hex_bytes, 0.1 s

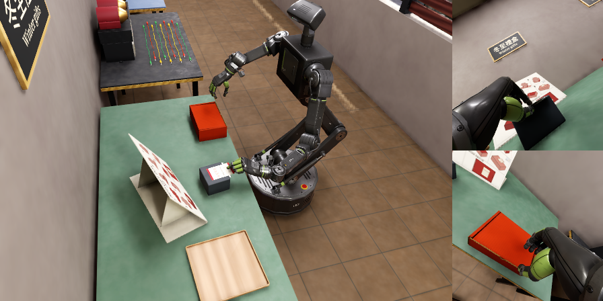R -4 1013 1525, 0 100 2, -95 1 -31, 36, tips 15 21 124, 21 73 126, 4 73 126, -12 73 121, -27 75 110. L 52 1118 1069, -89 46 4, 46 89 -1, 0, tips 15 -40 125, 16 -55 126, 6 -43 74, -10 -41 66, -21 -39 59. Base. Camera 1198, 2 68 73, 100 -3 0

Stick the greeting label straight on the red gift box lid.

8008008008008008009F7800800800800800800800800800800800800800800800800800800800800800FFF8007E27F08068237F08008007F38008007F38068007F2800800800
